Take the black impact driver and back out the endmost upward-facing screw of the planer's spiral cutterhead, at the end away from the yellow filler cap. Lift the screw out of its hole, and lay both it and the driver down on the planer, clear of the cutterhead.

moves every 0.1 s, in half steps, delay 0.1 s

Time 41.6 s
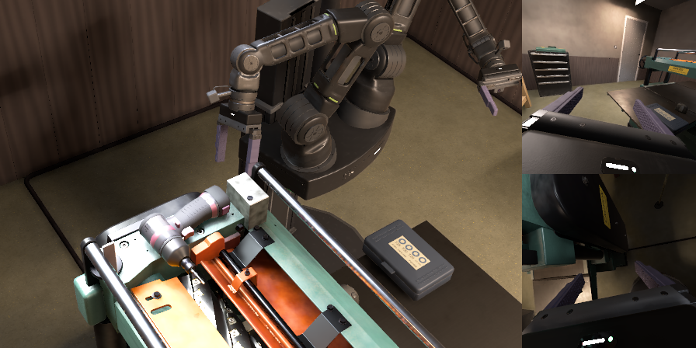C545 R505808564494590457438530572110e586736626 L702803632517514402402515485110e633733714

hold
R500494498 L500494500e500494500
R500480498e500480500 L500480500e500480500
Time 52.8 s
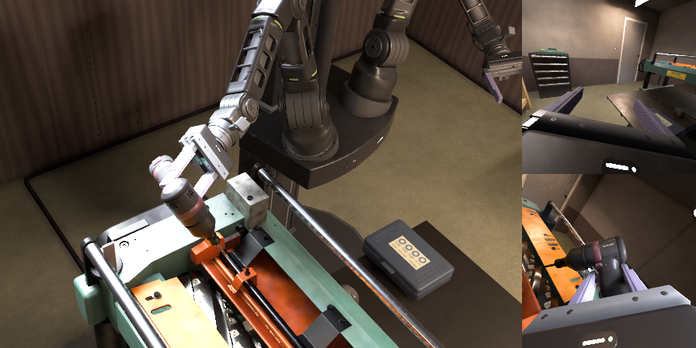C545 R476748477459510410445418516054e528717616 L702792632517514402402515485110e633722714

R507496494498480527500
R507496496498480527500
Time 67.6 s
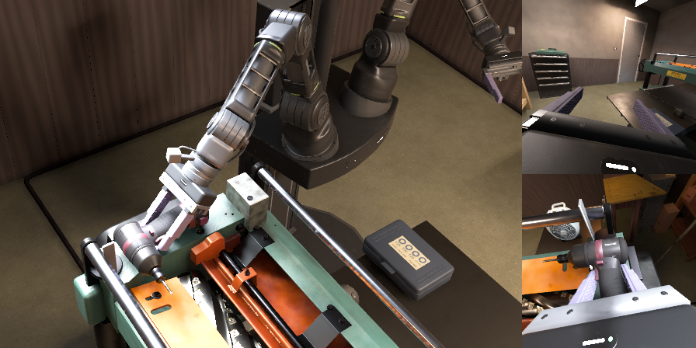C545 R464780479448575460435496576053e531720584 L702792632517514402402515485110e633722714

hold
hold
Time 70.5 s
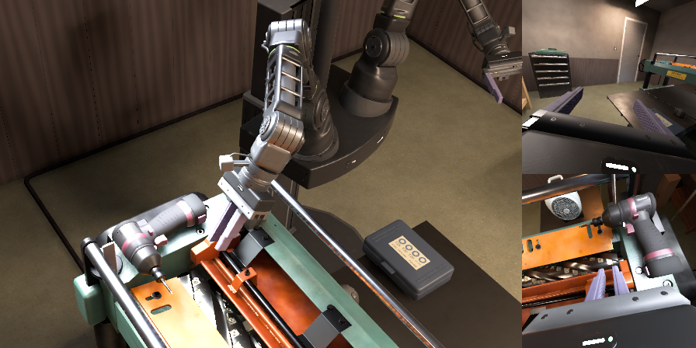C545 R496778474458586471442499581018e531723578 L702792632517514402402515485110e633722714

R476550483
R479542486
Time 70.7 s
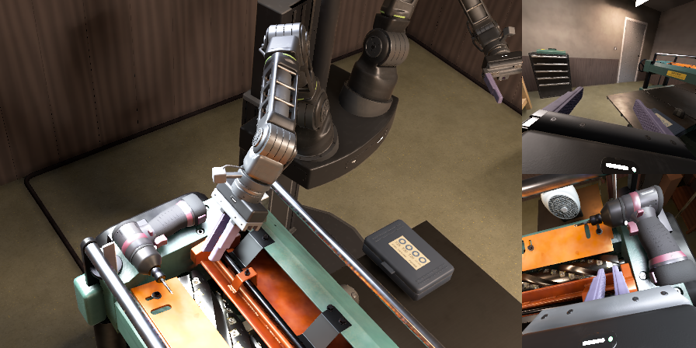C545 R493784472458586471442500581018e530724576 L702792632517514402402515485110e633722714

R481534490
R488518494
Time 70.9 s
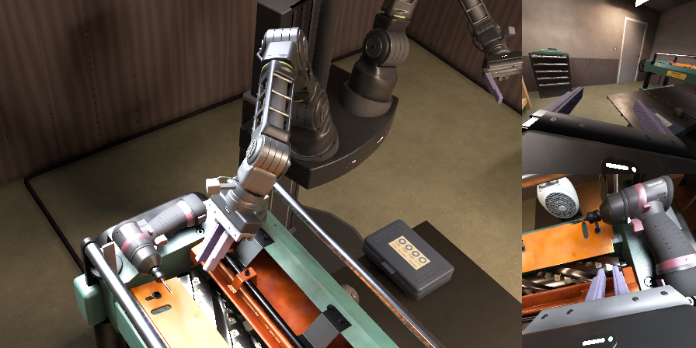C545 R491789470458586471442500581018e529725574 L702792632517514402402515485110e633722714

hold
hold
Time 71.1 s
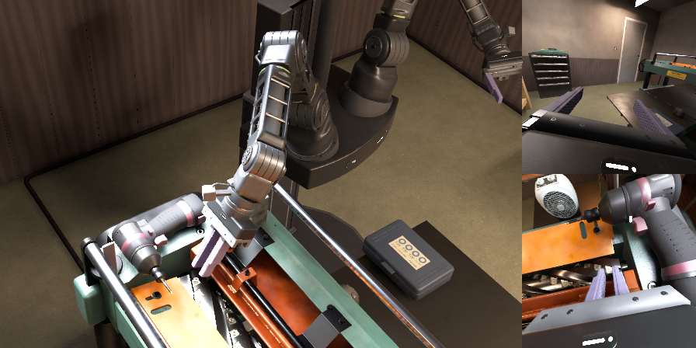C545 R489792469458586471442500581018e528726572 L702792632517514402402515485110e633722714

hold
hold
hold
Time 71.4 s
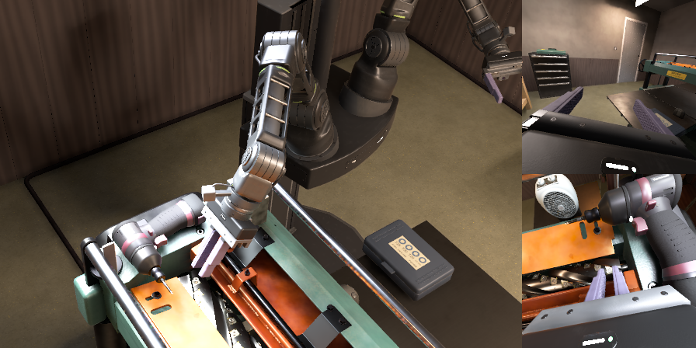C545 R489792469458586470442500581018e528726573 L702792632517514402402515485110e633722714

R496510499
R491522496e488506494
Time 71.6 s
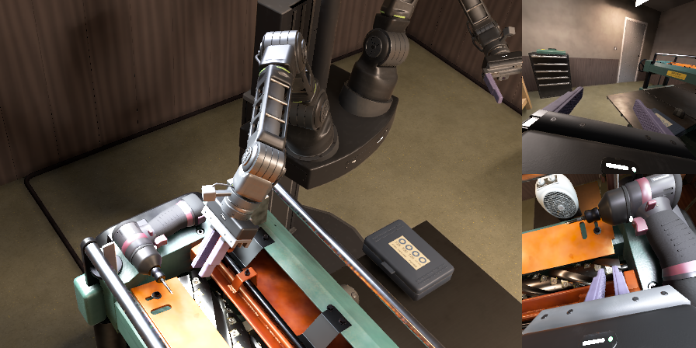C545 R489792469458586470442500581018e528726573 L702792632517514402402515485110e633722714

R488524494e488508494
R491518496
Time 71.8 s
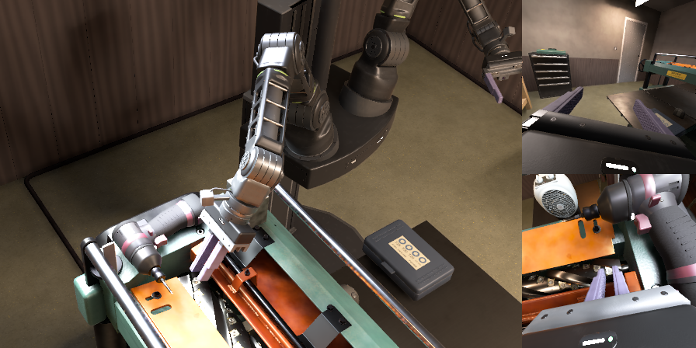C545 R488795468458586471442500581018e527727572 L702792632517514402402515485110e633722714

R495512497
R496508499
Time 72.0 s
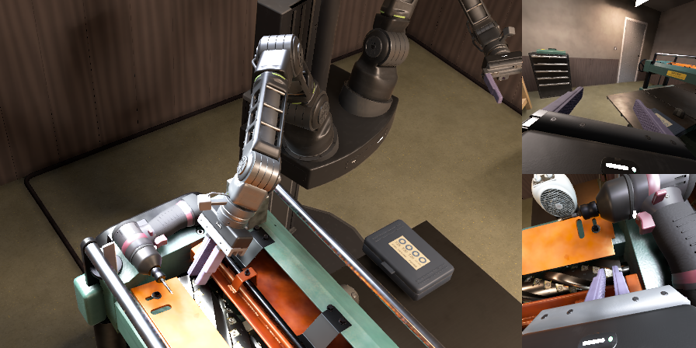C545 R487797468458586471442500581018e527728571 L702792632517514402402515485110e633722714

R496504499
hold
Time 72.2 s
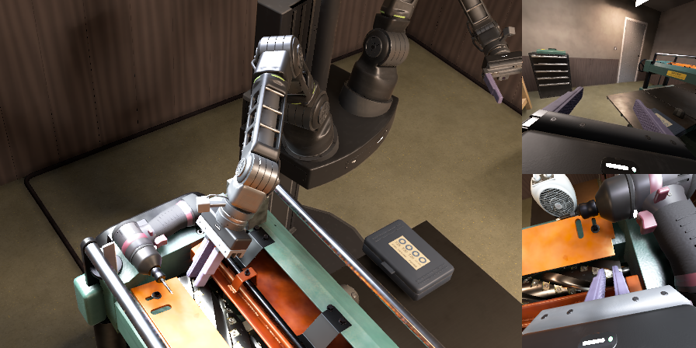C545 R487798467458586470442500581017e526728570 L702792632517514402402515485110e633722714

hold
R498502500500500500495
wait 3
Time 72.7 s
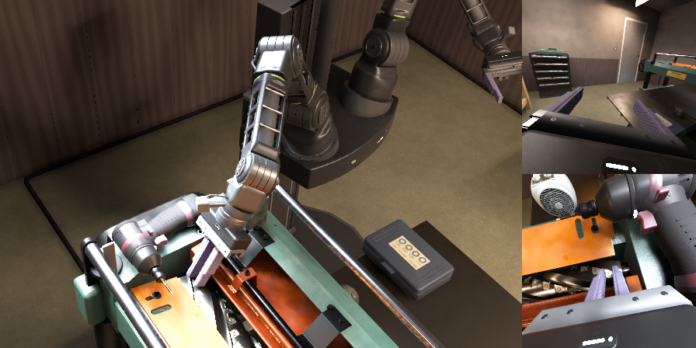C545 R487798467459586470442500581018e526728570 L702792632517514402402515485110e633722714

hold
R497502503500500500496
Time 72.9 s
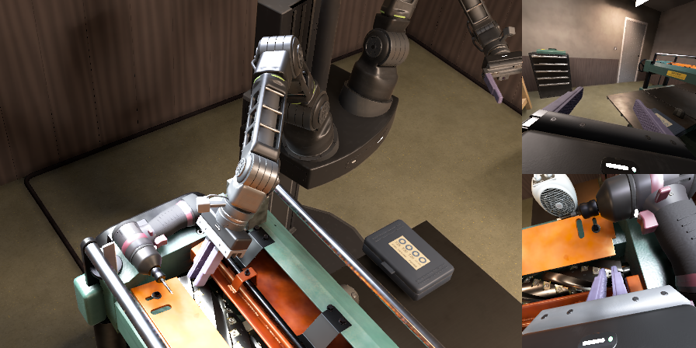C545 R487798467459586470442500581013e526728570 L702792632517514402402515485110e633722714

hold
R498502500500500500497
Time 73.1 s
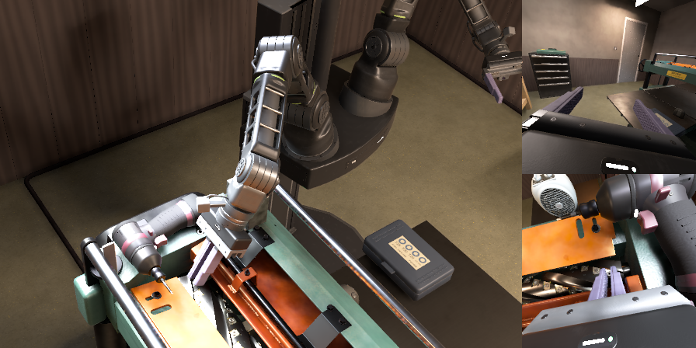C545 R487798467459586470442500581009e526728570 L702792632517514402402515485110e633722714

hold
hold
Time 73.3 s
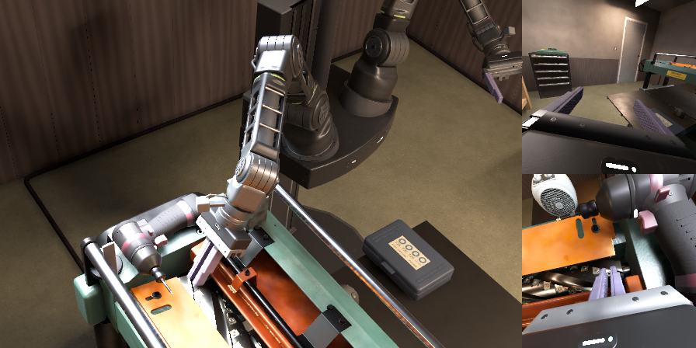C545 R487798467459586470442500581009e526728571 L702792632517514402402515485110e633722714

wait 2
R498488502
R501476504
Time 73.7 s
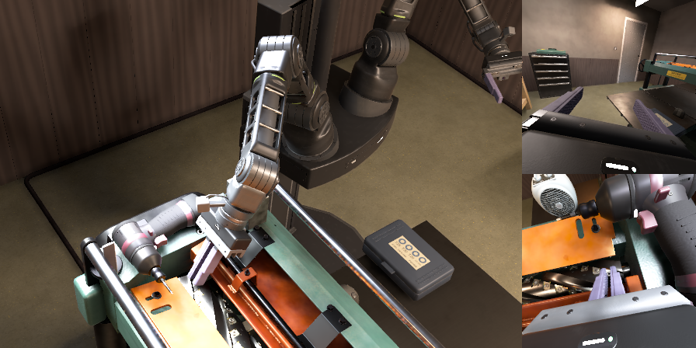C545 R487798467459586470442500581009e526728571 L702792632517514402402515485110e633722714

R503466503
R505460505498496502500
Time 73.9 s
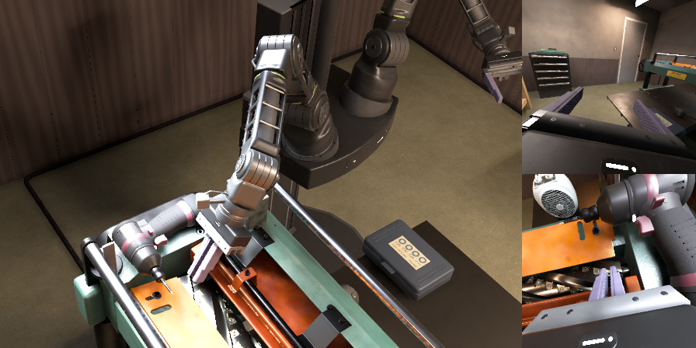C545 R487795467459586470442500581009e527728571 L702792632517514402402515485110e633722714

R512444508496492501500
R517428513496488501500
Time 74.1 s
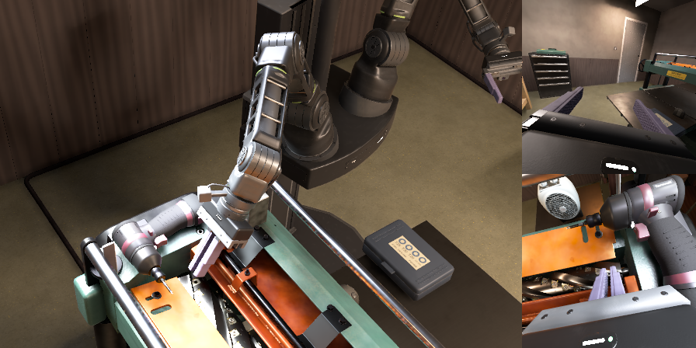C545 R487790468459586469440500580009e527727572 L702792632517514402402515485110e633722714

R520414514496484501500
R522412516494482501500
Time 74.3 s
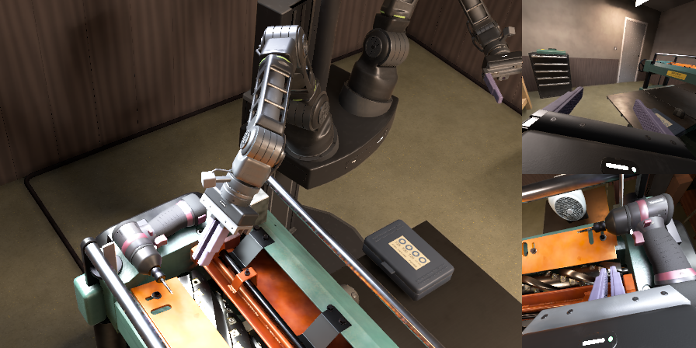C545 R490781469460585465436501577009e529724576 L702792632517514402402515485110e633722714

R517430521492478502500
R510454526493472504500
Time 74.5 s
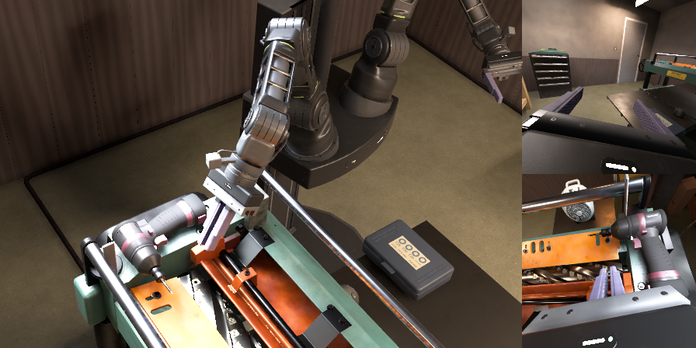C545 R492772471463584460430503572009e531722580 L702792632517514402402515485110e633722714

R506476527491470504500
R502488528490472502500
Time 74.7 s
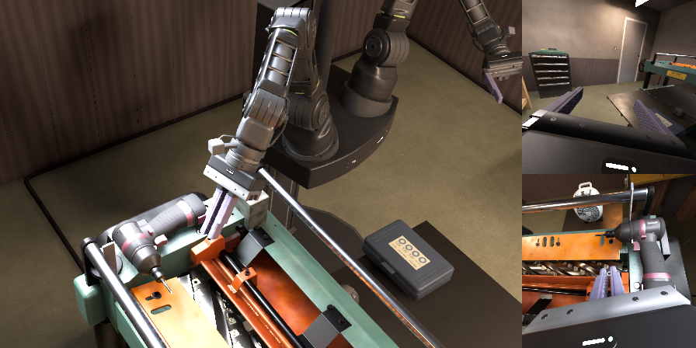C545 R493768474466582453423504563009e534719586 L702792632517514402402515485110e633722714

R500492529492474502500e500488555
R500494527492474502500e478494556
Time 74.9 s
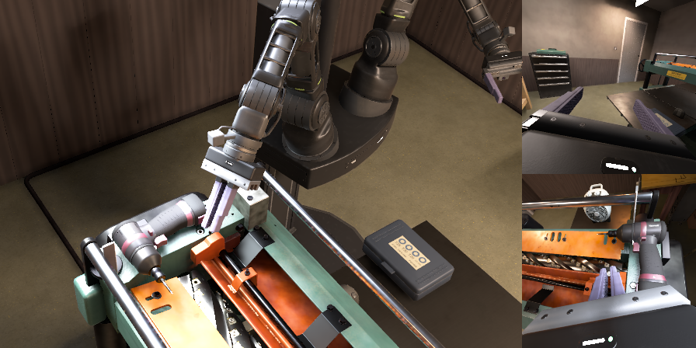C545 R493767477470580447416505555009e536717592 L702792632517514402402515485110e633722714

R502496526492474502500e468500558
R500496529492472502500e462504560
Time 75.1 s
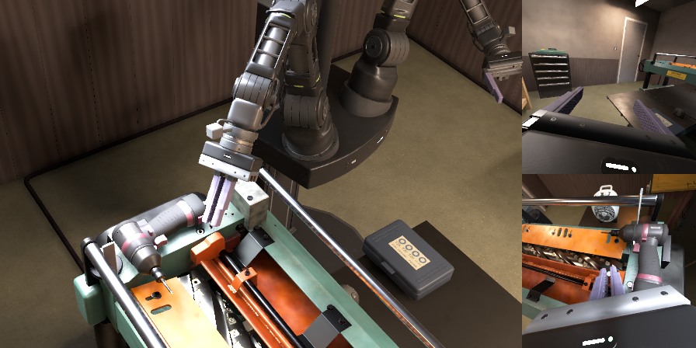C545 R493767480475578442411506546009e534716599 L702792632517514402402515485110e633722714

R501496531490472502500e458508561
R501496531490472502500e456512559
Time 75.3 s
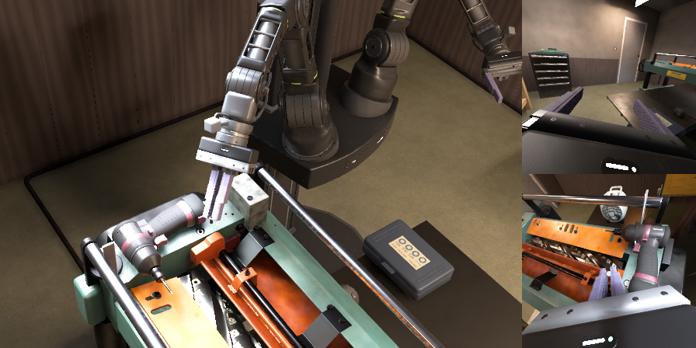C545 R494766483481575437407507535009e530716605 L702792632517514402402515485110e633722714

R503496530492470502500e451518556
R503496530492470502500e446526553
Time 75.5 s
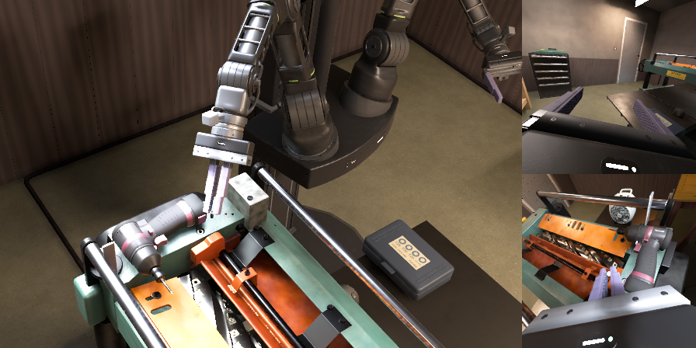C545 R494766486488573432403507525009e525718612 L702792632517514402402515485110e633722714

R503494530490472502500e442532554
R503494532490472502500e438540551
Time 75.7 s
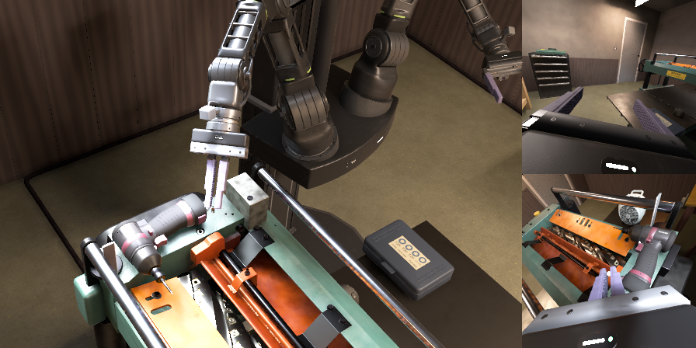C545 R494765489495570429401507513009e519720618 L702792632517514402402515485110e633722714

R505494532492470502500e434548545
R503496530492470502500e433554540
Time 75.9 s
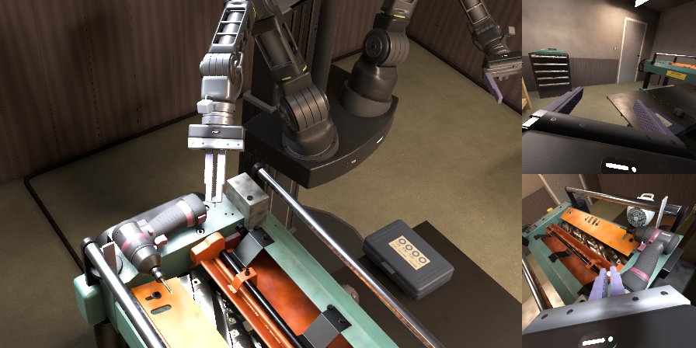C545 R495765493502567426400506502009e513725624 L702792632517514402402515485110e633722714

R503496530491472504500e432560536
R505496532491472504500e435566531
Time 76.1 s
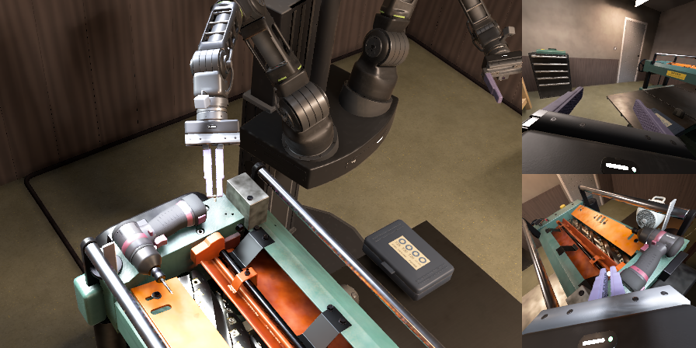C545 R495764496510565425401505491009e505730629 L702791632517514402402515485110e633722714

R504506528492472502500e437570522
R505522521492474502500e439574514
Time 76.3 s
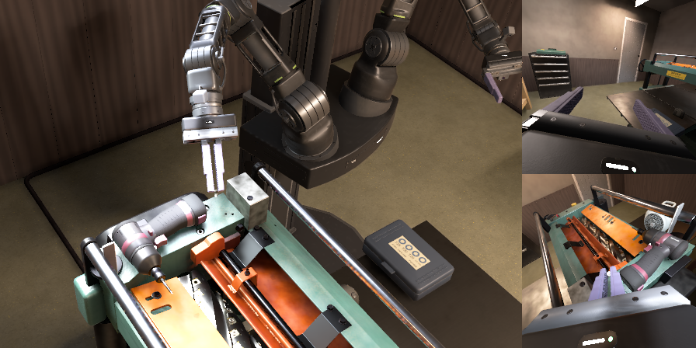C545 R495764500517562424402503480009e498738632 L702792632517514402402515485110e633722714

R507538511494480501500e448570507
R506548501496486501500e461558499
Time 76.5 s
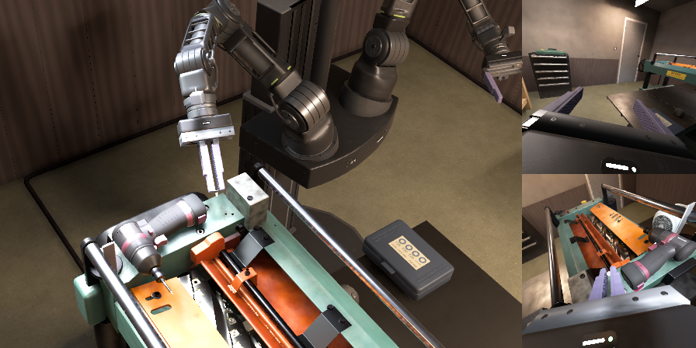C545 R496767502524560424404501471009e491746634 L702791632517514402402515485110e633722714

R505548495498492500500e468550495
R505542493498494500500e476538495
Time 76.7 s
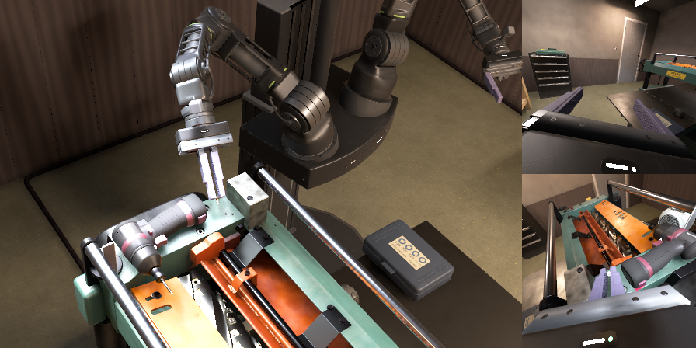C545 R496773501528559424406501466009e487753634 L702792632517514402402515485110e633722714

R503528495e487520497
hold
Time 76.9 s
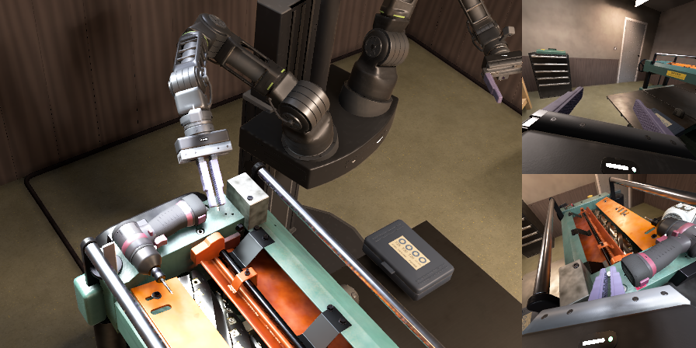C545 R497777501529558424407500464009e484757634 L702791632517514402402515485110e633722714

hold
R504504499
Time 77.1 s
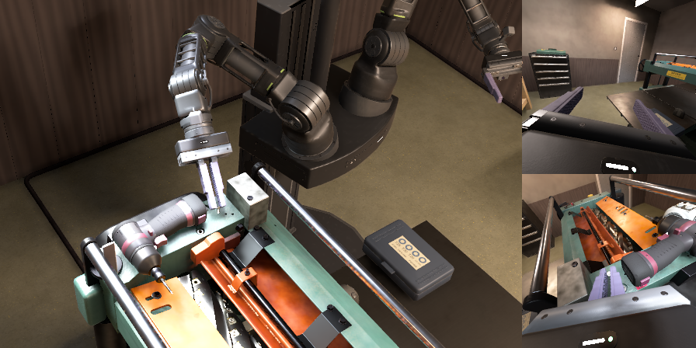C545 R497778501529558424407500464009e483758634 L702791632517514402402515485110e633722714

R506510499
R505512497
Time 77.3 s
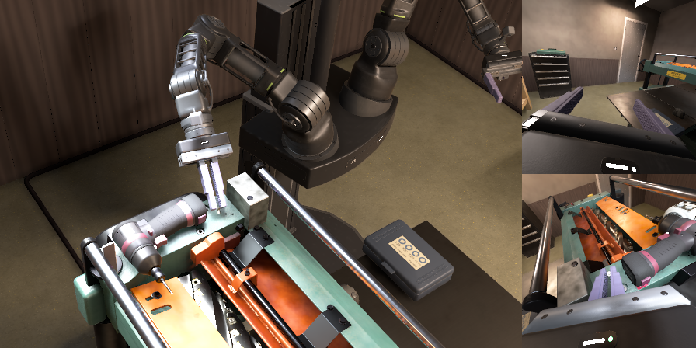C545 R497779500529559424406500465009e483758634 L702791632517514402402515485110e633722714

R503510497
hold
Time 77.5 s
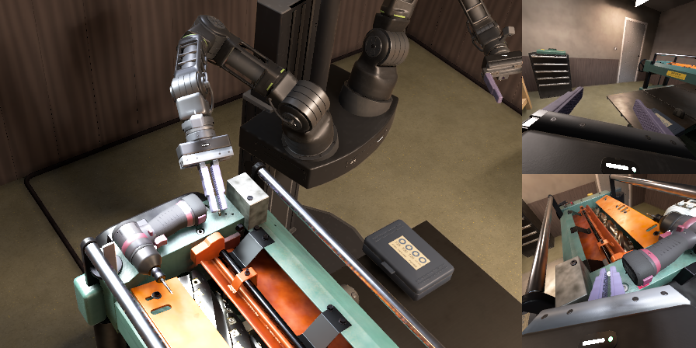C545 R498780500529559424406500465009e483759634 L702791632517514402402515485110e633722714

R502500500500500500509
hold
